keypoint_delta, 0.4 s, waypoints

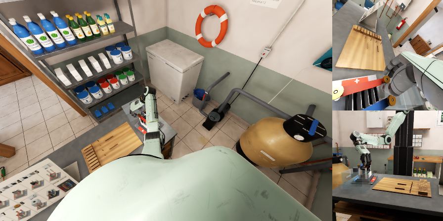R -230 779 508, 0 100 0, -99 0 -15, 28, tips 19 32 149, 31 78 150, 9 80 150, -13 49 72. Base. Camera 940, 0 82 58, 100 0 0

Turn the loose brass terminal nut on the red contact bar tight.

R501499500489500497512500503t500506500i500494500m500495500r500499508 B500500500
